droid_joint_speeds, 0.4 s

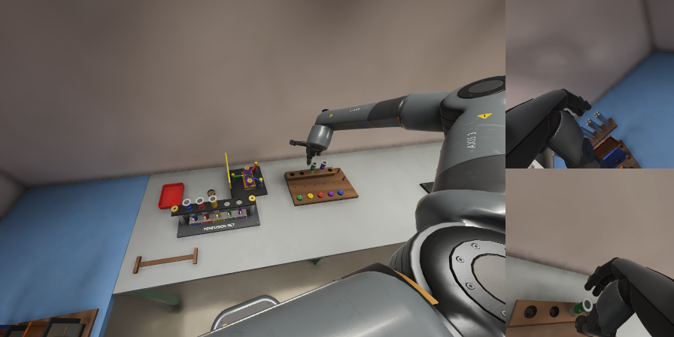R joints 86 78 -115 85 -120 45 -95, 591 -447 166, -2 -8 -100, 77 -64 3, 43, tips 17 17 123, 26 76 124, 6 77 124, -13 40 67. L joints 35 142 -62 111 -92 52 -101, 346 602 356, 0 1 -100, -23 -97 -1, 96, tips 17 13 122, 29 -106 123, 6 -107 125, -18 -107 121. Torso joints 728. Base. Head -17 48. Camera 125 -24 721, 64 -20 -74, -30 -95 0

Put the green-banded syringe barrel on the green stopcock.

[-0.19, -0.07, -0.01, -0.35, 0.16, -0.32, -0.26, 0.55, 0.000, 0.000, 0.000, 0.000, 0.000, 0.000, 0.000, 0.000, 0.000, 0.000, 0.000, 0.000, 0.00, 0.00, 0.00, 0.00, 0.00, 0.00, 0.00, 0.00, 0.000, 0.000, 0.000, 0.000, 0.000, 0.000, 0.000, 0.000, 0.000, 0.000, 0.000, 0.000, 0.000, 0.000, 0.000, 0.000, 0.00, 0.00]
